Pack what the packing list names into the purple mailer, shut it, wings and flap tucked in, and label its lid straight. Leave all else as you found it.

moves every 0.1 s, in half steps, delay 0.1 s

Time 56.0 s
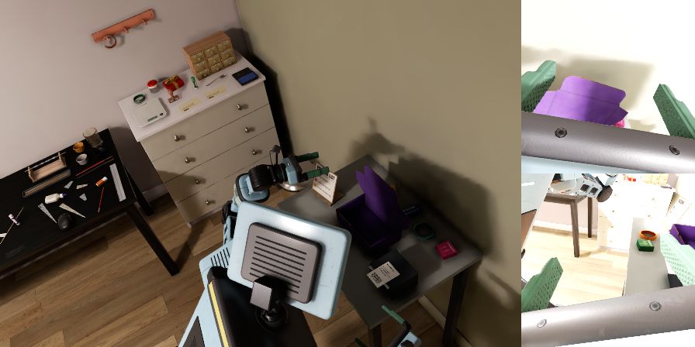C544 R512803387440507579575469559110e506856308 L498756508597508522523472407110e404815514

hold
R500496500 L500496500
R500486500e503482488 L498486499e487480501
R498474499e505466481 L498474499e480464499
R498464499501500498500e505454483 L498462499e480454499
R500456500e506450487 L498456499e481444501
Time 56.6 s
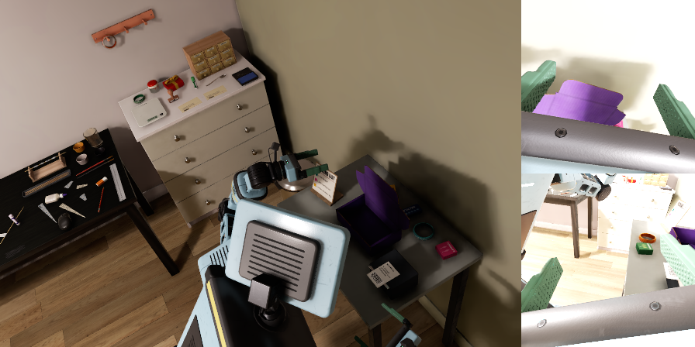C544 R512799387440507579574469559110e507852306 L497752508597508522523472407110e402810514

R502446501e509444488 L500446500501500498500e481434501
R500448500e507446489 L501448498e485438502
R500456500e502452492 L500454500e490448499
R500460500e500456492 L500460500e492454500
R500462500e500456494 L500462500e494456498
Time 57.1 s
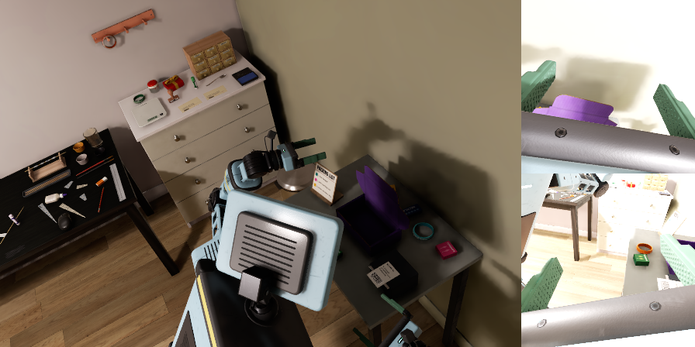C544 R512787387440507579574469559110e508838303 L497739508597507522523472407110e398794514

R500460500e500456494 L498460499e494456498
R500458500e500454494 L498458499e492452500
R500458500e500454494 L500458500e492450500
R500458500e500454494 L500458500e492452500
R500462500e495456495 L500462500e492458498
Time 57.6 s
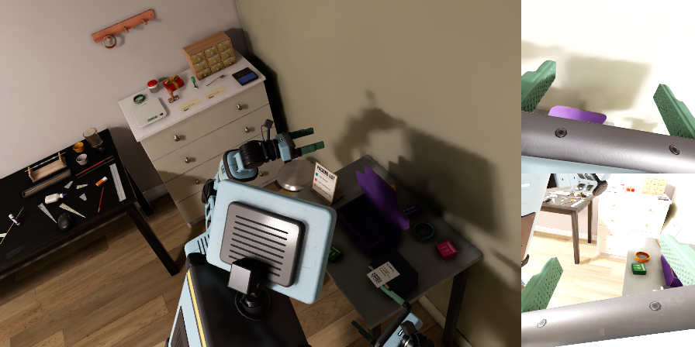C544 R512774387440507579574469559110e509825301 L497727508597507522523472407110e395781514

R501462498501500498500e493454494 L500462500e492456498
R501458498e496450493 L500458500e490450497
R500458500e496448491 L500458500e488448497
R499460502e494448492 L500460500e488450497
R500468500499500502500e488452491 L502468501e489456495
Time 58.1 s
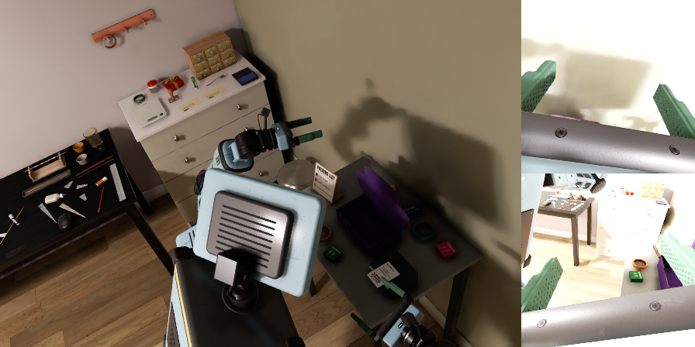C544 R512763387440507579574468559110e508812299 L497715508597507522523472407110e393768514

R502480501e484458490 L504480501e489466495
R502496501499500502500e488476491 L504498501499500502500e491482495
L504504501e496492499
R500502500
L498494499500500500500
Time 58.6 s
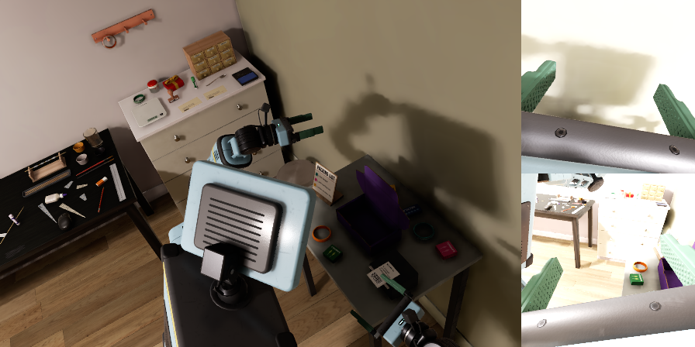C544 R512760388440506579575470559110e505804297 L498713508597508522523472407110e390761513

hold
hold
B501501500
B503505502
B506510504
B510515505
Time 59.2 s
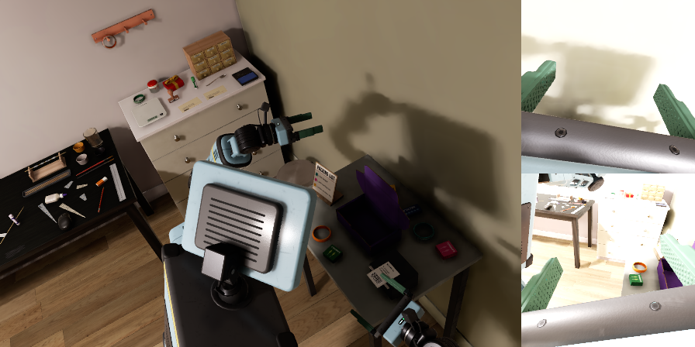C544 R512760388439506579574469559110e505804298 L498712508597508522524472407110e390760514

B513519506
B515523508
B517526510
B519530511
B521533511
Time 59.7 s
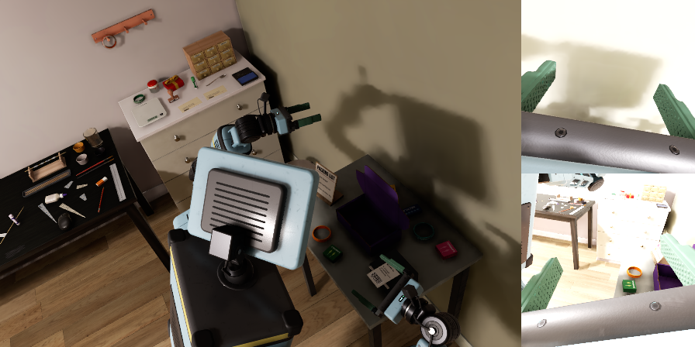C544 R515760404437506578573469561110e511804313 L497712523597508525526472408110e390760526

B523535512
B524536513
B524537513
L500500500 B524537513
B524537513
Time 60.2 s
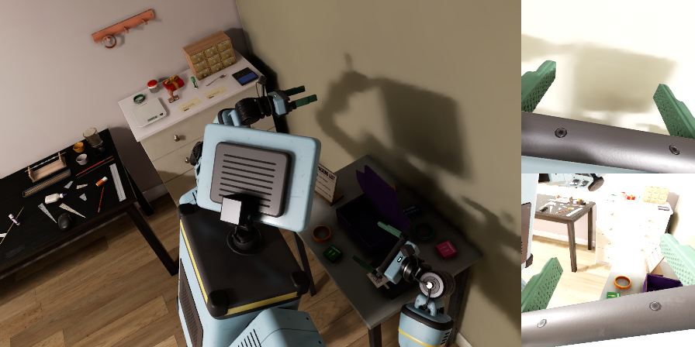C544 R519760431434507575570469565110e519804340 L496712550595508529530472409110e388760547

B523536513
B522534512
B521531511
B519529510
B517526509
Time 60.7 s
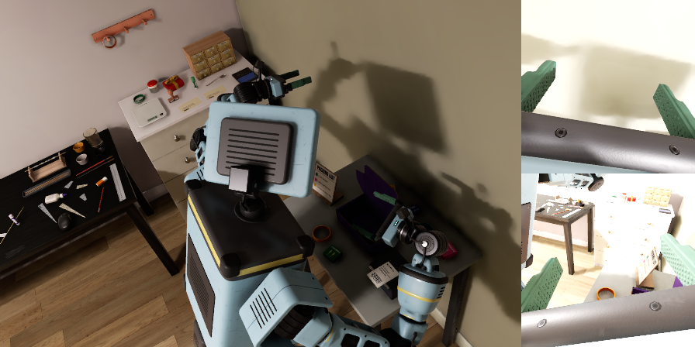C544 R522760458430507571567469568110e526804367 L493713576594508534535472411110e386760567

B514522508
B511517507
B509513505
B506509503
hold
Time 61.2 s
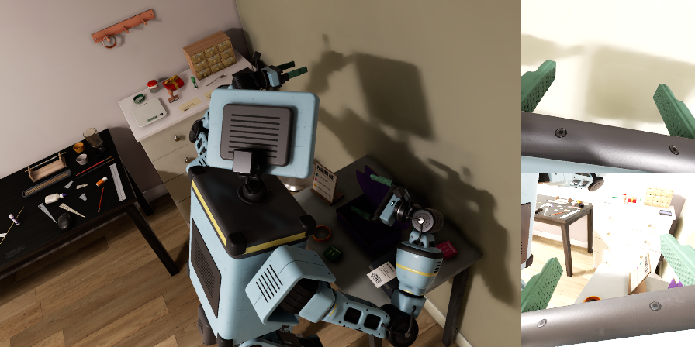C544 R523760474428507569565469570110e529804384 L490713591593508537537472412110e383760579

hold
hold
hold
hold
hold
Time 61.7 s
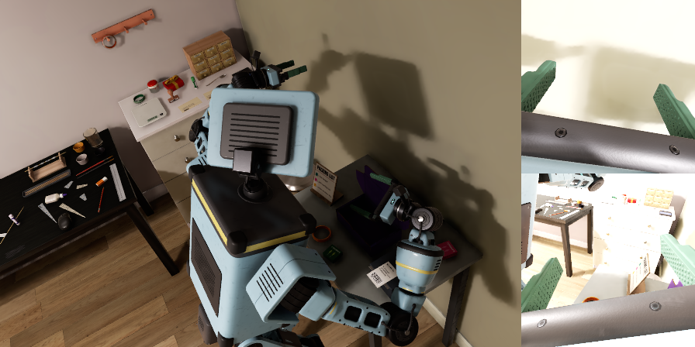C544 R523759475428507569565469570110e530804385 L490712591593508537537472412110e383760580

hold
hold
R511512499496504499500 L500500500500500500460
R525526498490508497495 L500500500500500500460
R540542496483512495500 L500500500500500500462
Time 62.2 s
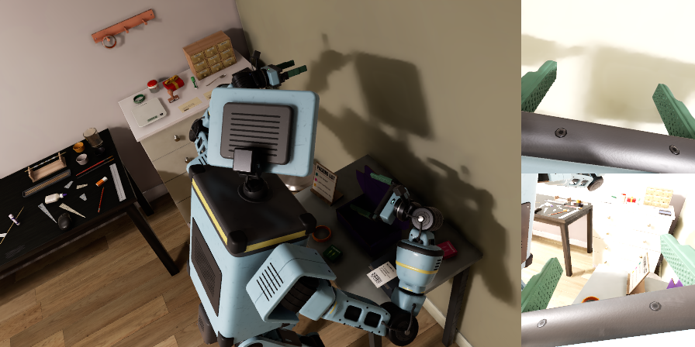C544 R523760475429508570565470569110e530804384 L490712592593508537537472412101e383760580

R553556494477516494495
R562564492472518495500
R564566492470518494496
R564566492471518492500
R564566492473520493496
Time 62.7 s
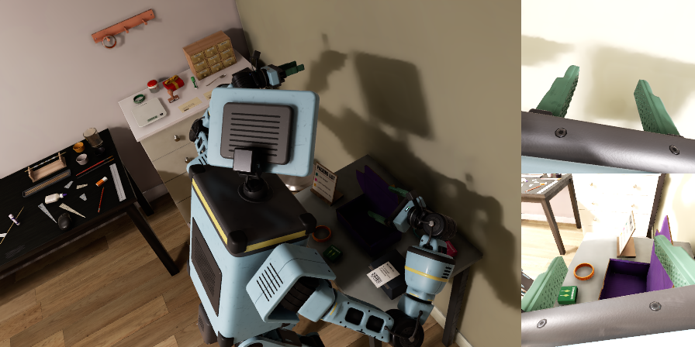C544 R538776474440527576574481565098e532800377 L490712592593508537537472412063e383760580

R565568490473520493500
R565568490471520492497
R565568490471520492500
R565566490473520493496
R565566490472520495500
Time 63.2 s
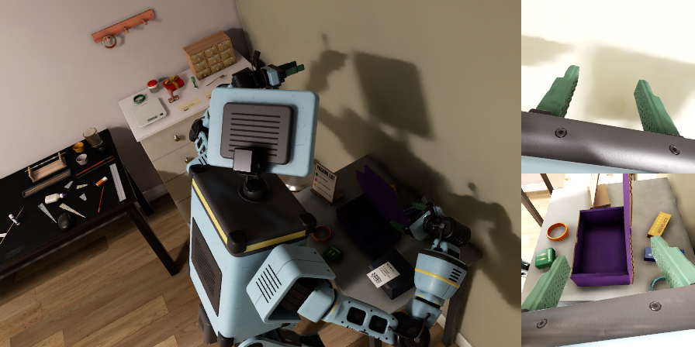C544 R556794471457550575584491554091e535795374 L490712592593508537537472412063e383760580

R565566488471520492497
R565566488471518492500
R565564488471518492496
R563566488473520493500
R564564486473520493500
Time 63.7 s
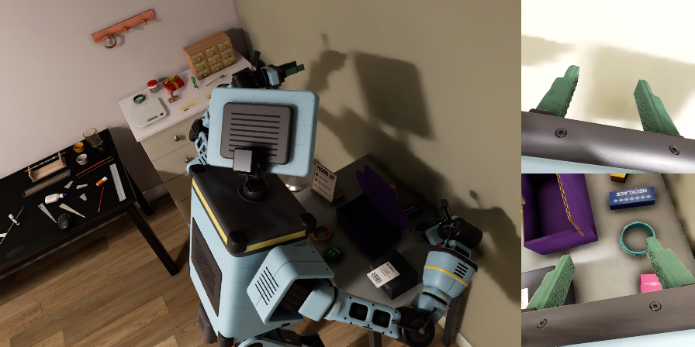C544 R574812468473571565592498539080e538791376 L490712592593508537537472412063e383760580

R561562487473518493500
R554554490475518493496
R539540492483514495500
R526524495488508497500
R512512495
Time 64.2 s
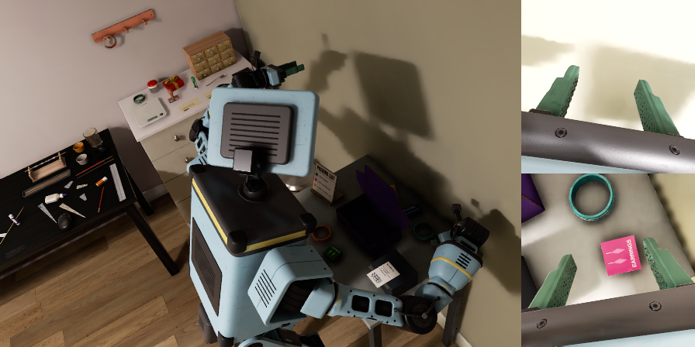C544 R589827465487585551597500524076e541788384 L490712592593508537537472412063e383760580

R502504499
hold
hold
R499512504500498500500
R500526506500496500500
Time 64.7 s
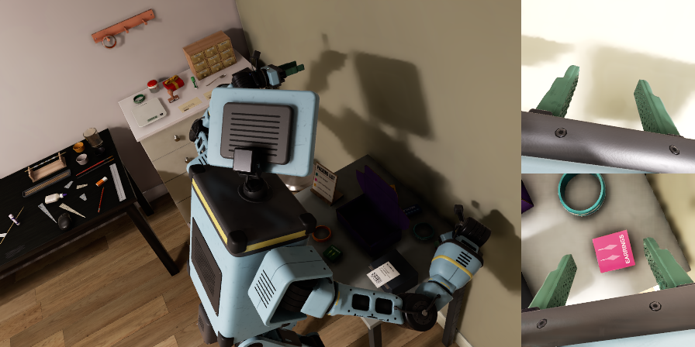C544 R591829465489587549597500522076e541788385 L490712592593508537537472412063e383760580

R500542508500496500500
R500550508500494500500
R498552508
R498546506500498500493
R499536502
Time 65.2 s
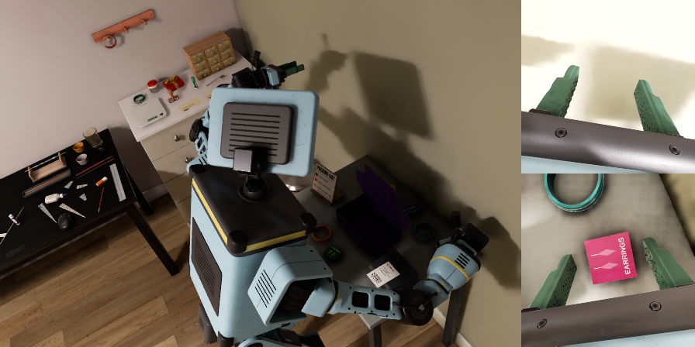C544 R591840467486587548596501526076e540790389 L490712592593508537537472412063e383760580

R500524500
R501512498
hold
hold
R500500500500500500479
hold
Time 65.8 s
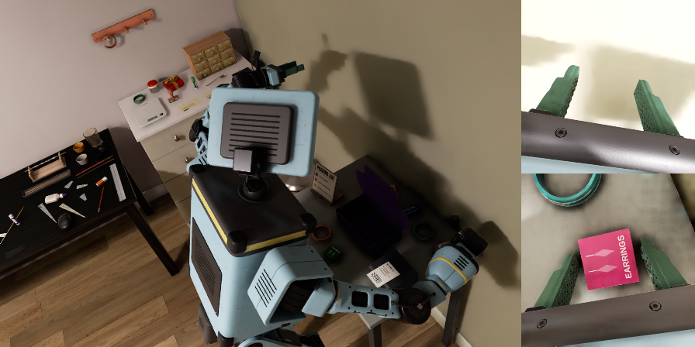C544 R591846467486587548596500527069e539792391 L490712592593508537537472412063e383760580

hold
hold
hold
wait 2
L501504502496500499500
L502510507492498500500
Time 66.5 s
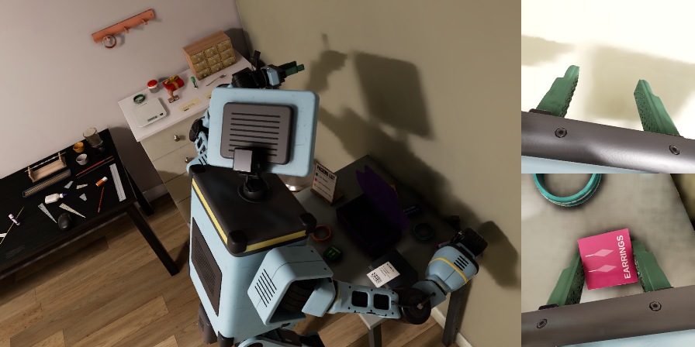C544 R591846467486587548596500527051e539792391 L490712592593508537537471412063e383760580

L503516513488498499500
L506522518482496499500
L506530522476494498500e508516500
L507536527471494499500e515522500
L511544530466494497500
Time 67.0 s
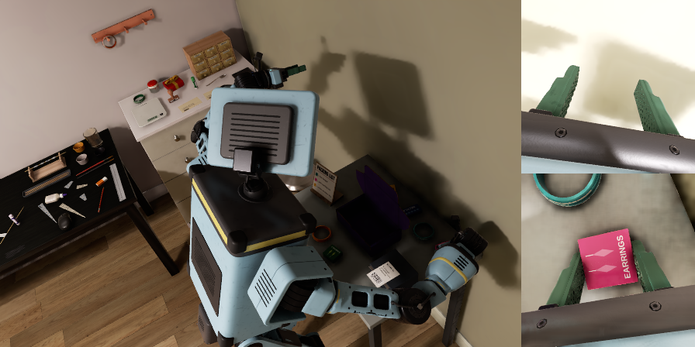C544 R591846467486587548596500527051e539792391 L491719596591513538540456419063e384763580

L512552532459492497500
L514564533455490498500e515528498
L515570531453488498500e519534497
L519578528449486499500e519534497
L522586527445486498500e522534495
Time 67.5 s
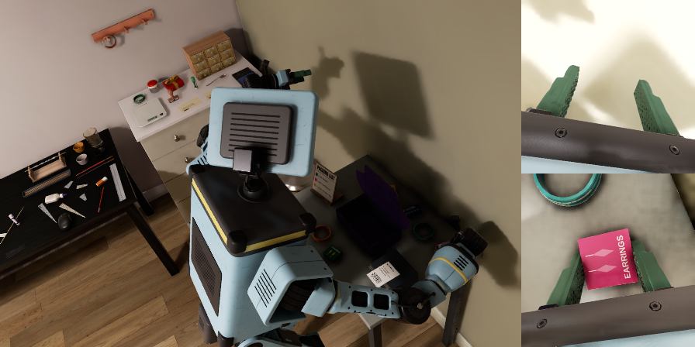C544 R591846467486587548596500527051e539791391 L495735605588527538545428448063e388770580

L525594523440484499500e524536494
L526602517438482500500e529538493
L529608508435480501500e531538492
L533616499432478505500e536538489
L536618491432476507500e539538488
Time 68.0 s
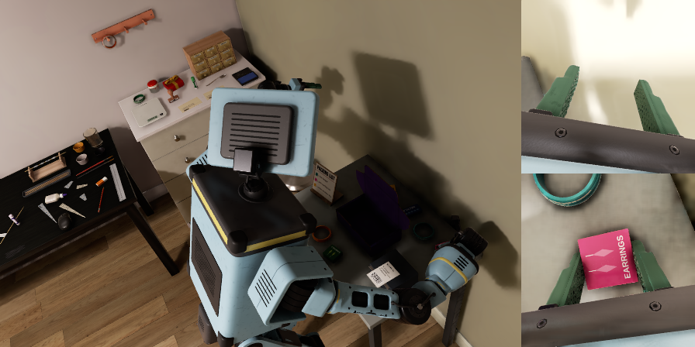C544 R591846467486587548596500527051e539792391 L502763609582548531549413504063e395781578

L538618481434474507500e540538488
L538614475434472507500e541536486
R500500500 L536592472434468505500e541530486
L537574471435466503500e542522489
L539562471437466502500e542518490
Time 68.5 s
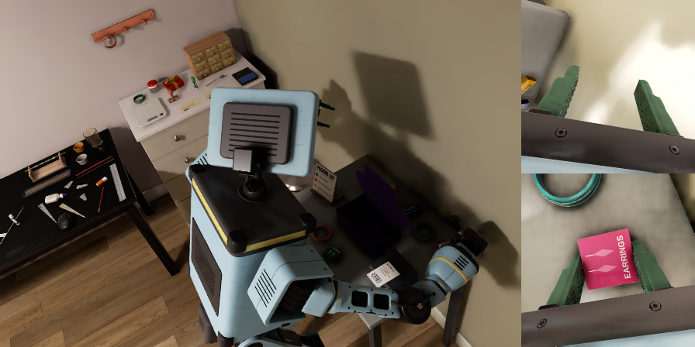C544 R591846467486587548596500527051e539791391 L513792603573567515543439566063e407790574

L541552472437464502500e542514490
L542548468437462504500e544514491
L543546462438462506500e544512489
L542546458440462509500e545510487
L543540456441462511500e547506488
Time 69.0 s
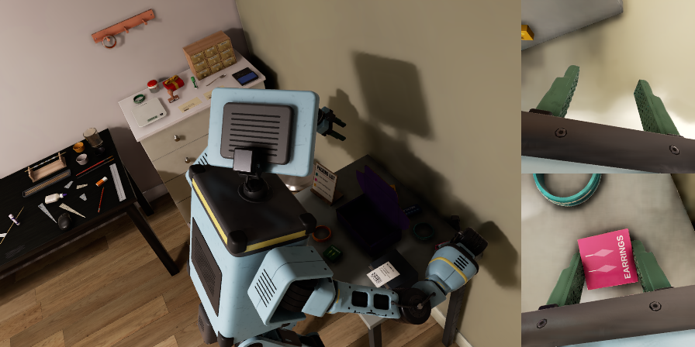C544 R591846467486587548596500527051e539792391 L524806593567574498514490599063e419795571

L543542454443462514500e547506488
L542538451444462516500e547504488
L541534449445462519500e547502486
L541530447449462520500e547500486
L539528446453462523500e545498485
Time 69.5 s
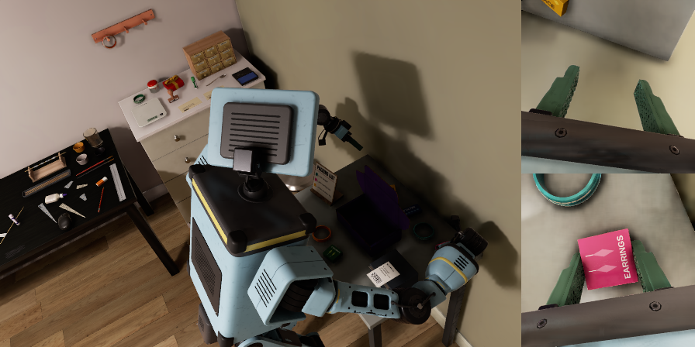C544 R591846467486587548596500527051e539792391 L536817580560578481475541588063e432796568

L537526446455462523500e545496485
L535522447458464524500e543494485
L531520446462466527500e543494485
L530518448464466528500e541492484
L528516450466466526500e540492484
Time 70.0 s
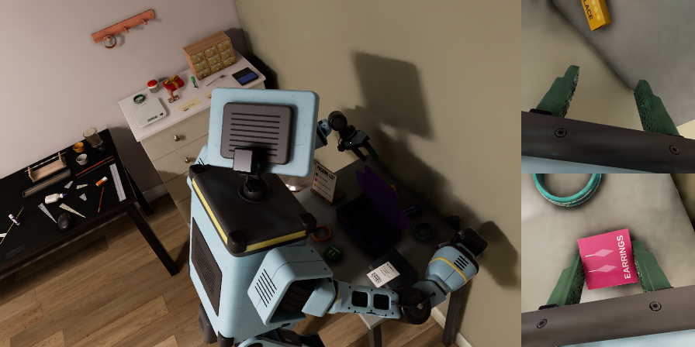C544 R591846467486587548596500527051e539792391 L545823565549581468438559552063e444795564

L525512453470468525500e538490483
L523512454474470526500e536490483
L522510456476470527500e535488485
L519508460479470525500e533488486
L516506463481472524500e529488485
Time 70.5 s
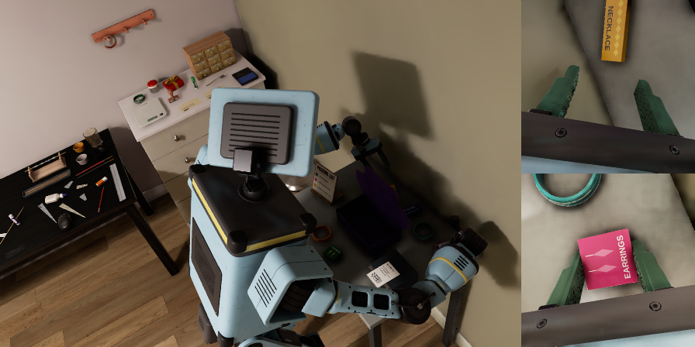C544 R591846467486587548596500527051e539792391 L552826552539583460414548515063e455792559

L516506465484476523500e526488486
L515506469486478521500e526490486
L512504472489478520500e522490487
L511500476489480518500e520490489
L508502477490482516500e517490490
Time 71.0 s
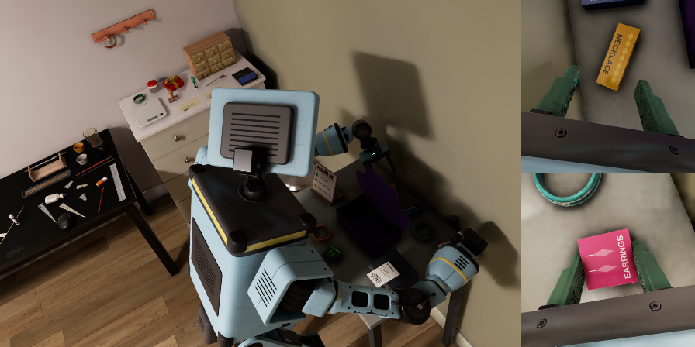C544 R591846467486587548596500527051e539792391 L556827543532585457405530489063e462789555

L505504481492486514500e515494492
L506500485495488511500e512492493
L506502487495490509500
L505498489498492508500
L502502492498494506500
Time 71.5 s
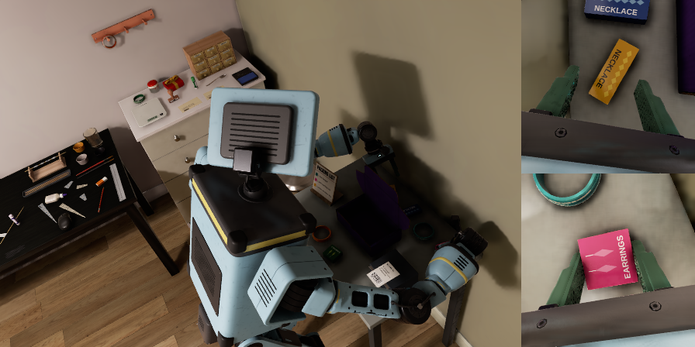C544 R591846467486587548596500527051e539792391 L557828539527585455405518476063e466787553

L501500496499496502500
L500500500
hold
hold
hold
R500484500500500500496 L500500500500500500511
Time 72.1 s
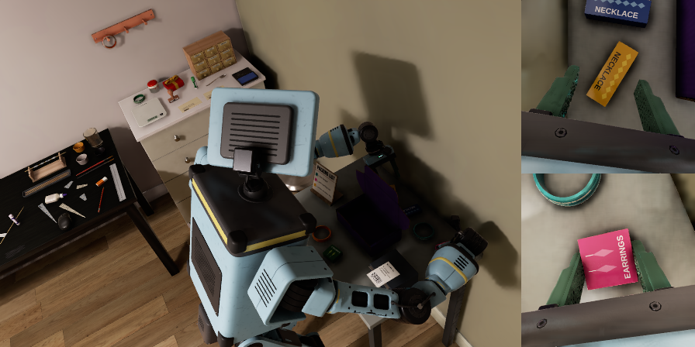C544 R591846467486587548596500527051e539792391 L558828538527586456405516473063e467787552

R500464500
R494444500e503494482
R480436499500502500500
R452440493500506500500
R428448489500510500500
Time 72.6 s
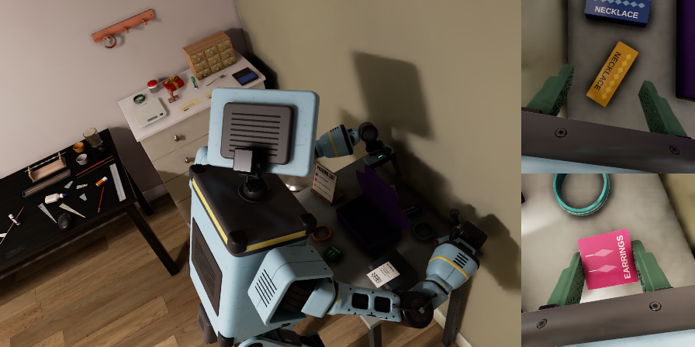C544 R588835467487587548597500526051e540790387 L558828538527586456405516473074e467787552

R410458486500512500500
R406460487500512500500
R406462489499512502500
R405464491499512502500
R404466497499514502500
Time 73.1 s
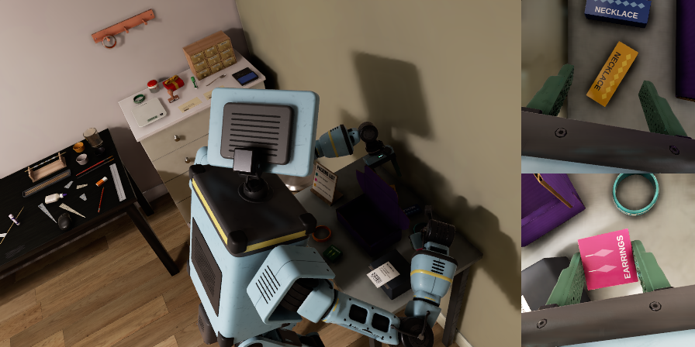C544 R565823464493587549599499515051e535793369 L558828538527586456405516473074e467787552

R405468508500516500500
R411476530500516500500e489522518
R418486551499516502500
R433498573499516502500
R450508588500516500500
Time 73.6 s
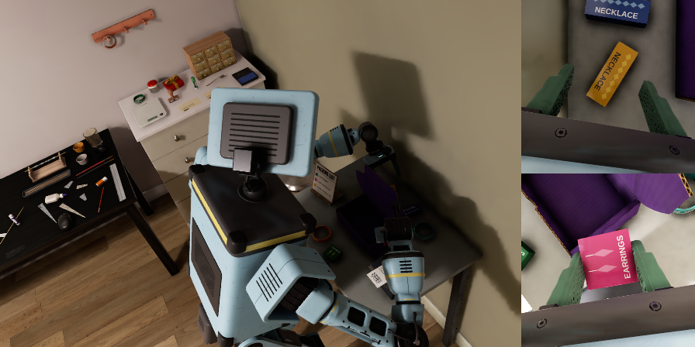C544 R540816469500587550600500501051e532797370 L558828538527586456405516473074e467787552

R466516595502516501500
R476522597502514501500
R480524598501512498500
R482524599501512498500
R484522591500512500500
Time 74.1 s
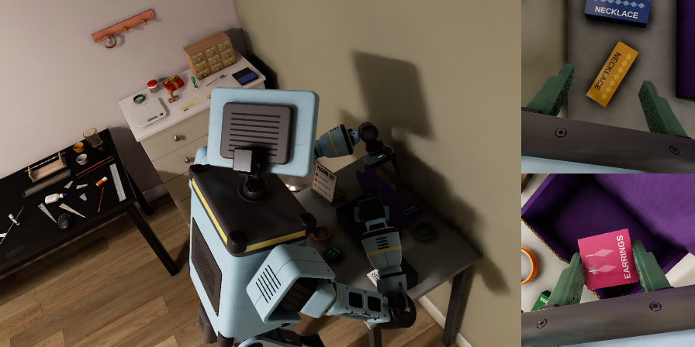C544 R531820494506587549599500487051e530803396 L558828538527586456405516473074e467787552

R485520579500512500500
R491514558
R495508536501504498500
R498504516
R499502504
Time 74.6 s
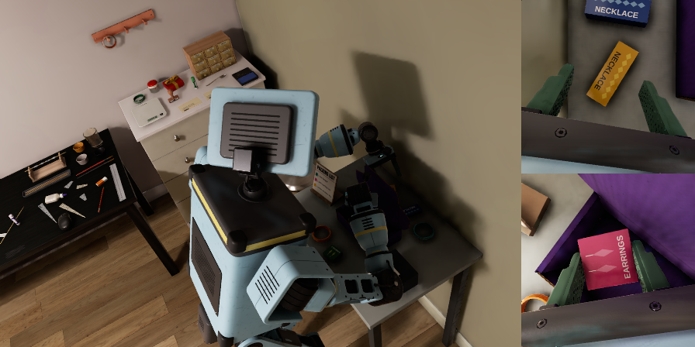C544 R527824513511587549598500479051e525803413 L558828538527586456405516473074e467787552

hold
hold
R499520502 L502514494
R499542504 L503528488500500500496
R499562502 L503544482
R500572500 L505552481
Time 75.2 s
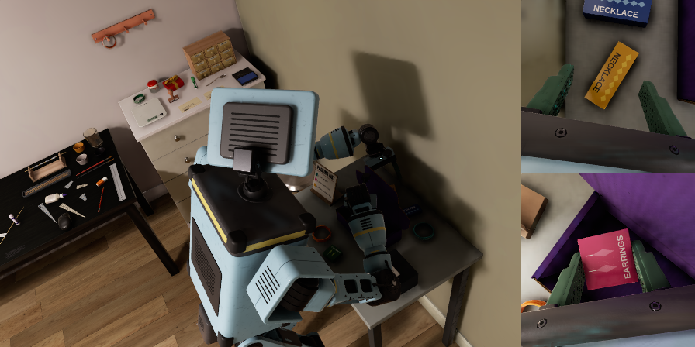C544 R527829514511587548598500478051e524805413 L558831537527586456405516473074e467788551

R498568499 L504556485499500502496
R500552500 L503548490
R500532500 L499538496500500500496
R500516500 L498526499
L500512500
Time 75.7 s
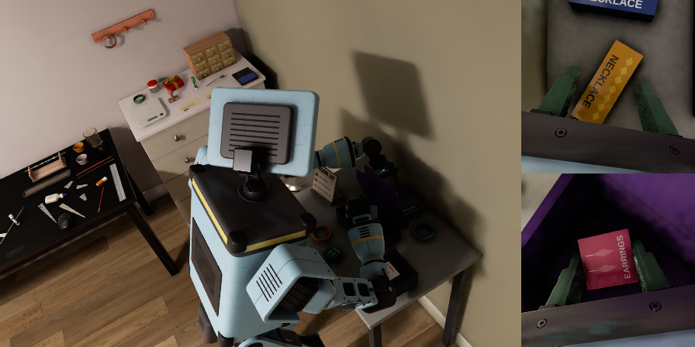C544 R527844514511587549598500478051e520809411 L558844533526586455405515473062e468791546

hold
hold
R500500500500500500512 L500500500500500500496
L500502500
L502502501500500500496
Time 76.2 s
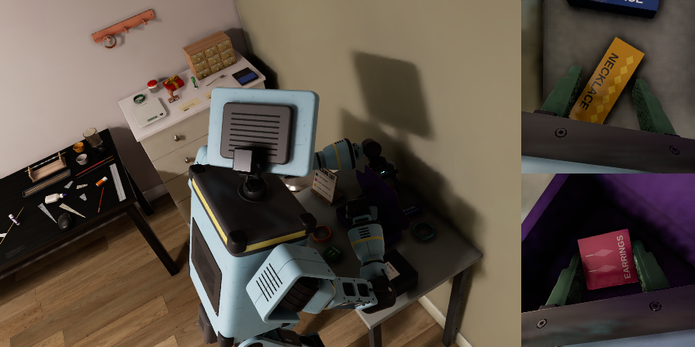C544 R527845514511587549598500478054e520809411 L558846533526586456405515473058e468792546

hold
L500498500500500500496
hold
L499500502500500500496
hold
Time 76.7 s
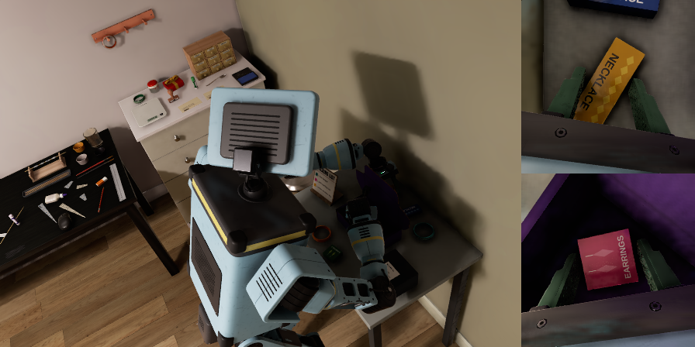C544 R527845514511587549598500478063e520809411 L559846533526586455405515474050e468792545

L500500500500500500496
hold
L500502500500500500496
hold
L500502500500498500496
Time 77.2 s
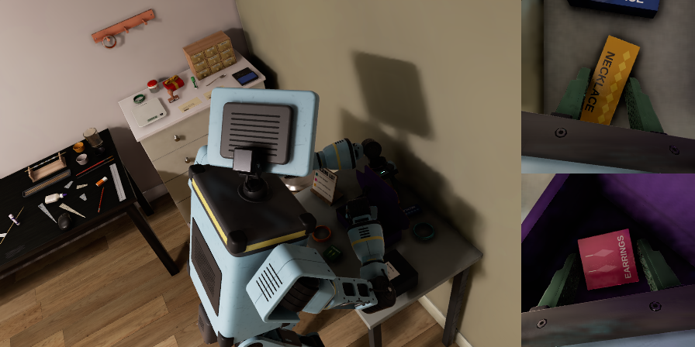C544 R527845514511587549598500478063e520809411 L559846533526586455405516474040e468792545

hold
L500502500500500500496
hold
L500502500500500500496
hold
L500502500500500500505
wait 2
R500484500e499502502 L500486500
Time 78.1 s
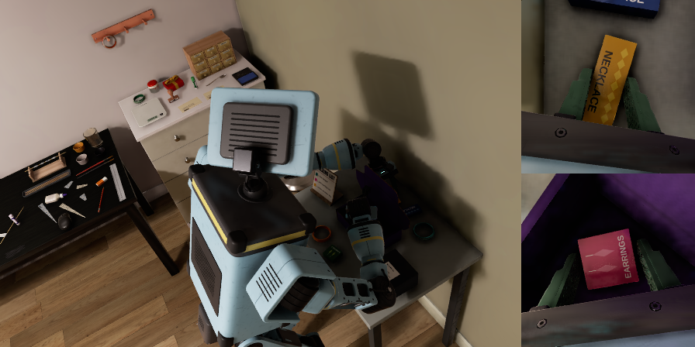C544 R527845514511587549598500478063e520809411 L559846533527585456405516473036e468792546

R500462500 L498466499
R500436500 L499442502e494482521
R500416500 L496426507e495476528
R501404496 L489416520
R500400492 L481414532
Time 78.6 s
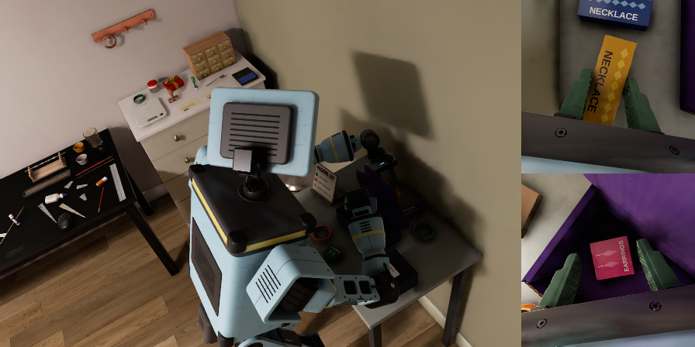C544 R527830514511587549598500478063e523806413 L558832534527586456405516473036e467789550

R499394489 L479406540
R498396485 L476408543
R500396484e533452515 L476408543
R505398483499500502505e541438511 L474410543
R518402478e550428499 L474410543
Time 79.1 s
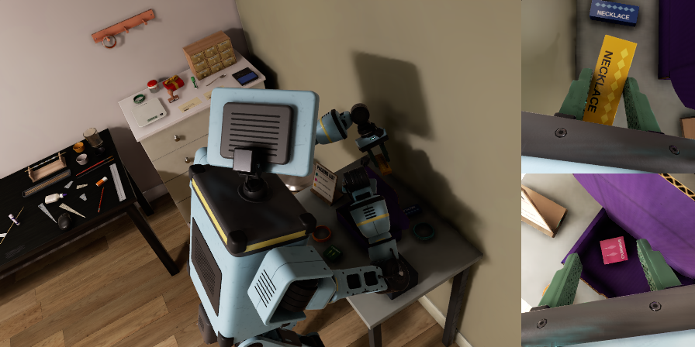C544 R527801510511587549598500479063e531795417 L552807546527585456405516473036e463781559

R532408473500498500500e549426488 L475408541
R554422469500498500497e539440477 L466410532499498502500
R573438468 L457410522
R586464465500498500505 L440430500500498500500e459482537
R594478465500496500500 L428446475500498500500e437482549
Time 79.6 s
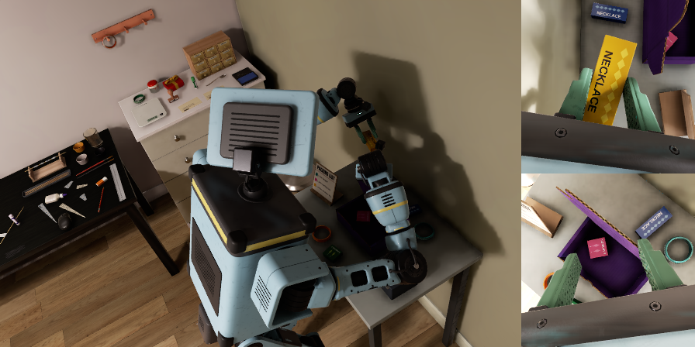C544 R540780502510587549598500479065e542779414 L542783554527586456405516472036e460771567

R598490466500496500500 L422474450498498501500e430494544
R599498469500496500500 L423496432498496501500e436514529
R599502469500496500500 L432516422497492503500
R598508468500496500505 L443530419497490503500
R596520468500492500500 L458542416495482503500
